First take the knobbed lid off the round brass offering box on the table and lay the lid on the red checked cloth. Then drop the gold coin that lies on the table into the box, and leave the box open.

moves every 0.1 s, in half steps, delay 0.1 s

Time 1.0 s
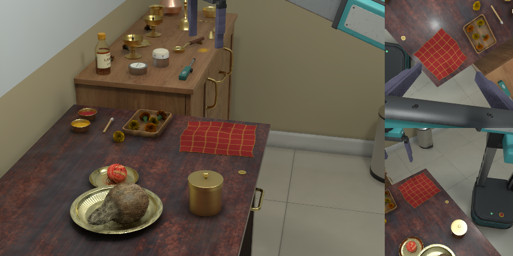C525 R513642710500600500446500584128e533578697

hold
R499504489496498504500
R500512470489496512497
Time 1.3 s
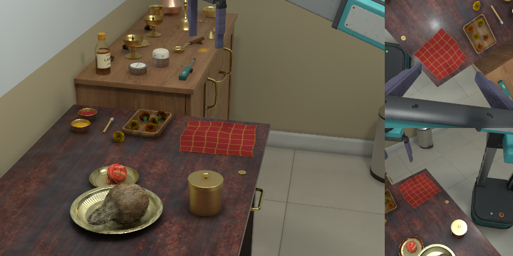C525 R513642710500600500446500584128e533578697

R503524446485494516500
R503534425483494519495
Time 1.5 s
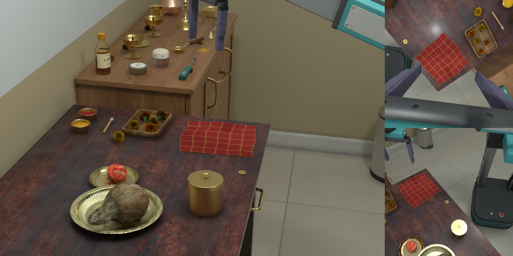C525 R513644706495600495444501583128e536579696

R505542408483494519500
R507546399483494519500
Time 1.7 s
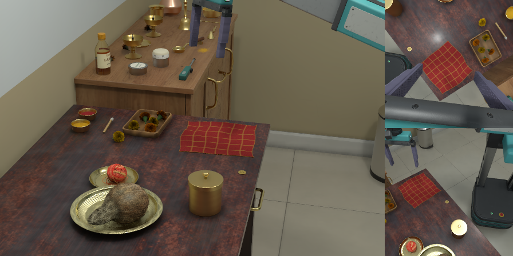C525 R513648698488599489442502582123e541583693

R507546396483494519500
R507546396483494519497
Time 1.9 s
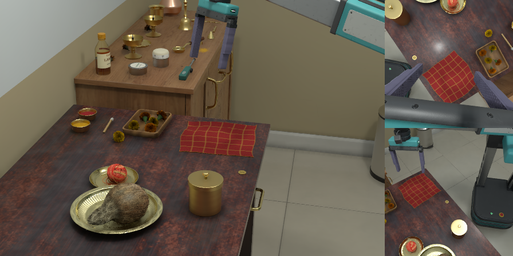C525 R514652687481597483440503580123e546589687

R507546396484492518500
R507544396484492518500
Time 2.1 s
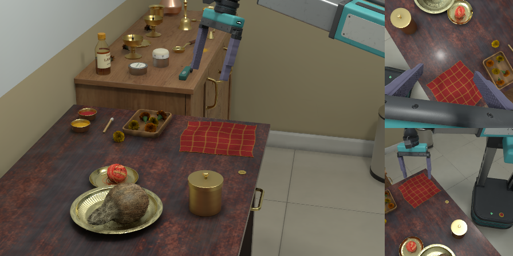C525 R515657676475594477438503579120e552595681

R507546396483494519500
R508546398483494519497
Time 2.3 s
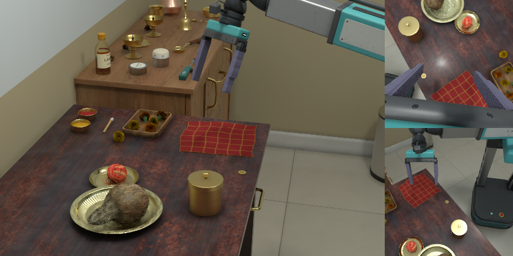C525 R516662665470591471436503577120e557601674

R510544396483492519500
R508544395483492519500
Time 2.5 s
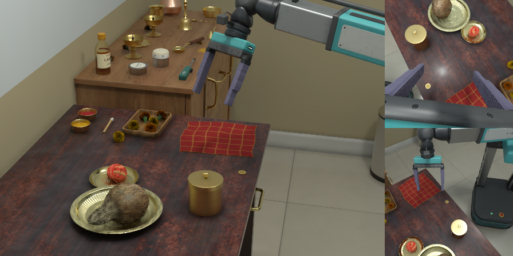C525 R517667654464586465434503575117e562608668

R508544398483494519500
R507546399484494518496
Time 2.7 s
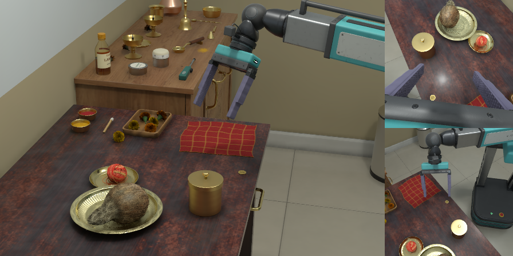C525 R517672643459581459432503573117e567615662

R507548399484494518500
R506550401483492519500
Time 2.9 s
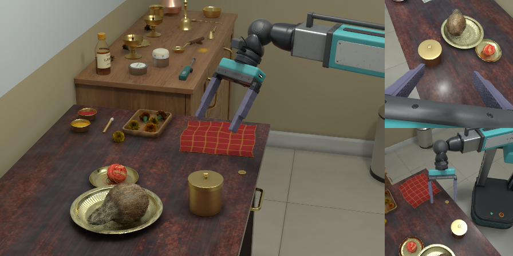C525 R518677633455576453430503572113e571622655

R505550408483492519500
R501552418484494518497
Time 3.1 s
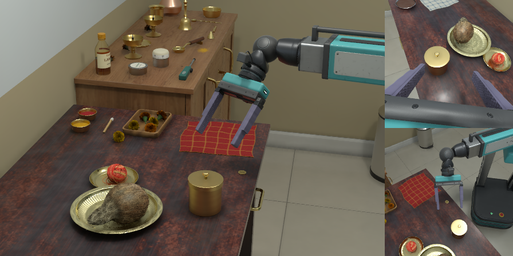C525 R519682622451570447428502569113e575630650

R498546436484494518500
R496536459484494518500
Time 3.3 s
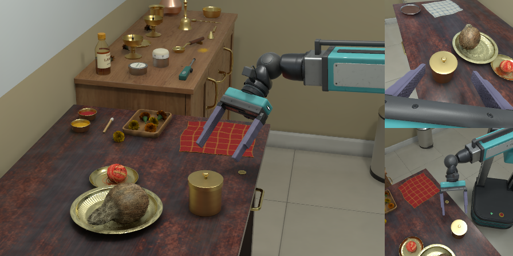C525 R519688614448563443427501568110e577638645

R496522480487494515500
hold
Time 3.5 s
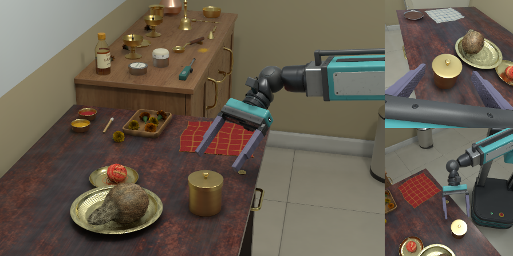C525 R518691610445556438425500566110e579645644

R499502499
hold
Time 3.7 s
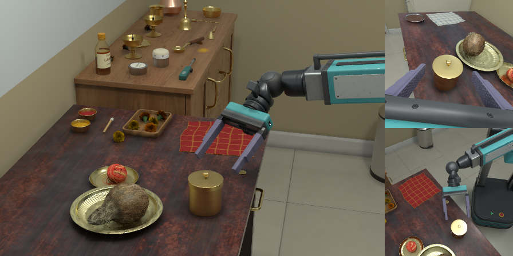C525 R518692610445554437424500565110e579649644

hold
R494516489500500500497
R486536480500500500496
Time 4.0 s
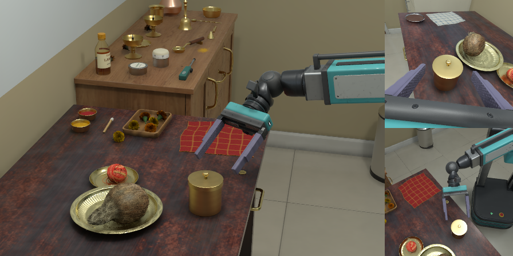C525 R518692610445554437424500566110e579648644

R477554469
R472562465
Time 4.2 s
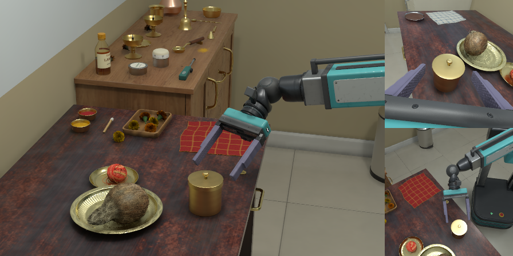C525 R515698606445554436424500565106e576654641

R476556470
R483540480
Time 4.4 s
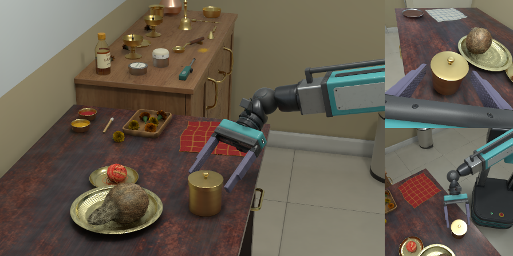C525 R513703603445554436424500565106e575657640

R491520489
hold
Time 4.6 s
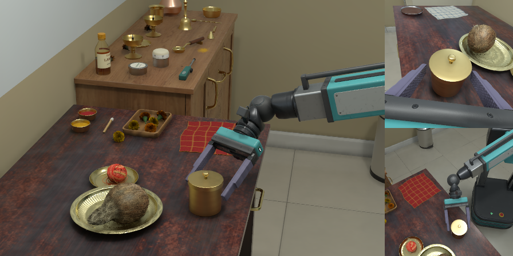C525 R512707602445554436424500565106e573661638

R501500499501500499497
R501500501500500500460
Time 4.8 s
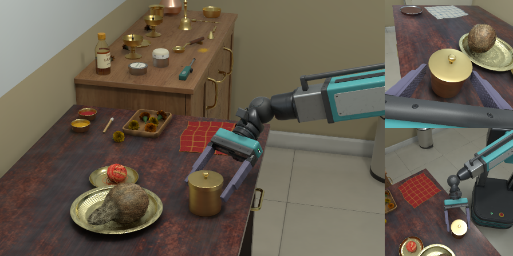C525 R511707601445554437424500565106e572662638

R500500500500500500460
R500500500500500500460
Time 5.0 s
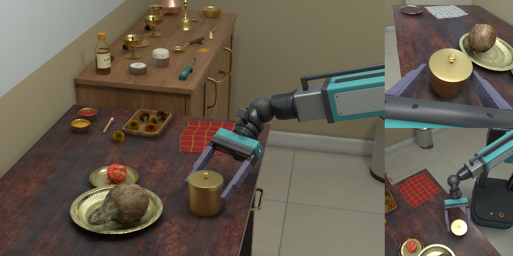C525 R512707601445554437424500565098e573661638

R500500500500500500460
R500500500500500500490
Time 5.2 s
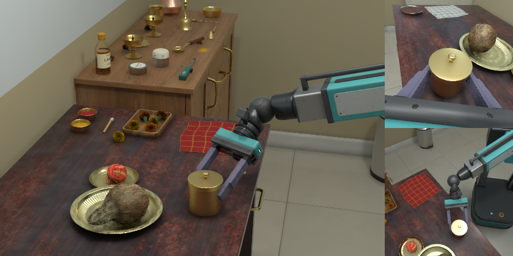C525 R512707601445554437424500565081e573661638

R500504500500500500490
R500508500501500499490
R500510500507500495500
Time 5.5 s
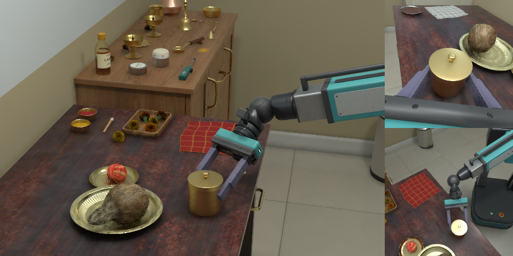C525 R512707601445554436425500566081e573662638

R501510501514500491500
R503512503519500485500
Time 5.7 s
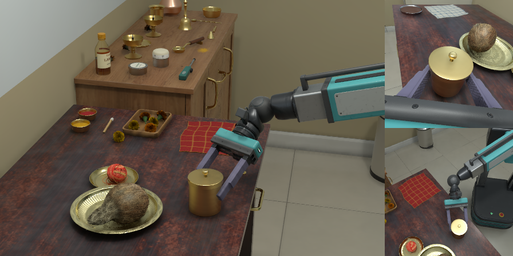C525 R512707601445555437425500566081e572661638

R504512504522500482500
R504512504520498480500
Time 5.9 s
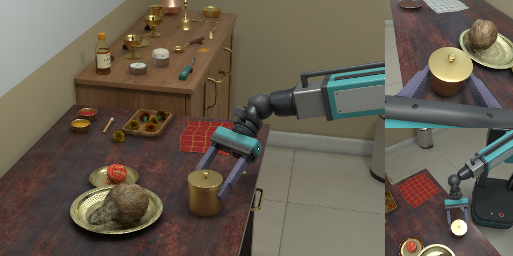C525 R512707602448561441425500566081e571659636

R504510504519498482500
R503510503513498488500
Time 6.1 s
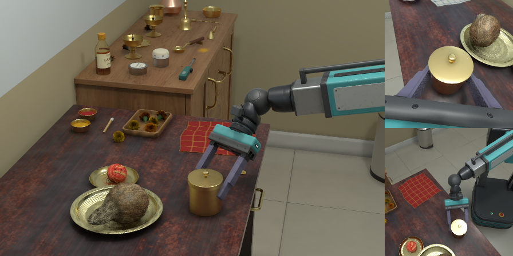C525 R512707602451567444425500566081e570655634

hold
hold
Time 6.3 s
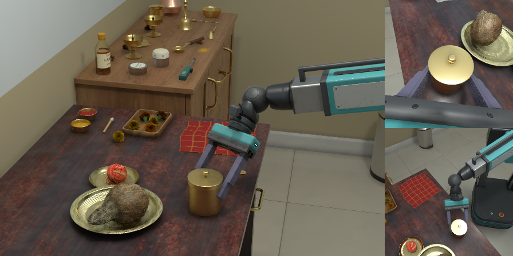C525 R512708602453570446425500566081e568653633

R500500500500500500500
hold
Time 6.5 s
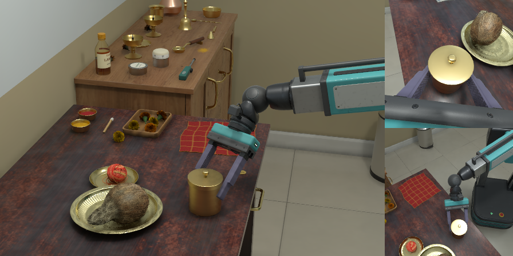C525 R512708602453569446425500566081e568653633

hold
hold
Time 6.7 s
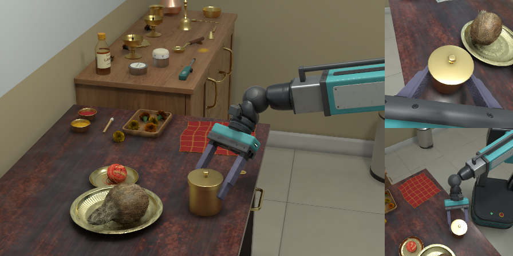C525 R512708602453570446425500566081e568653633

hold
R499500501500500500519
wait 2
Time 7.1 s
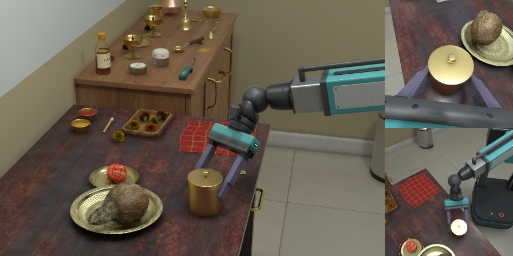C525 R512708602453570446425500566081e568653633

R500500500
hold
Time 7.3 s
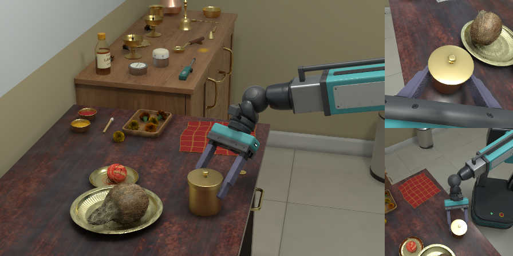C525 R512708602453569446425500566091e568653633

hold
R501500499504500496518
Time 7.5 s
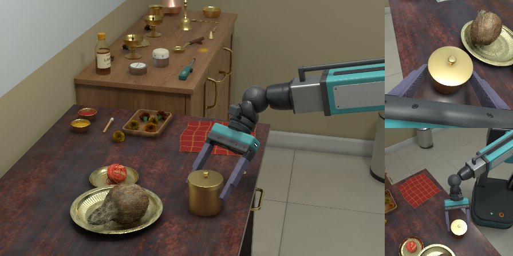C525 R512708602453570446425500566100e568653633

R503496500517500483500
R503488500527500476500
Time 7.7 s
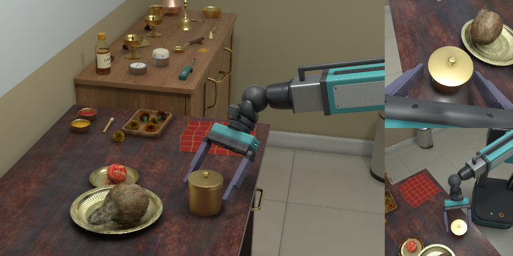C525 R512708602455572448425500566118e568653632

R501478499530500476500
R499470499527500476500
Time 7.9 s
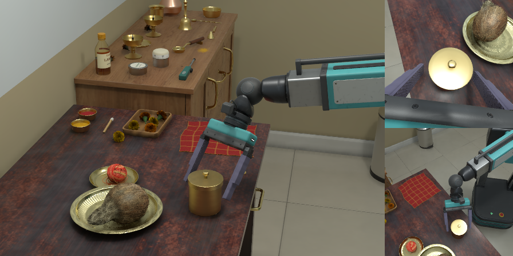C525 R512706602462581456425500566118e564647628

R497464497526500477500
R497462497526500477500
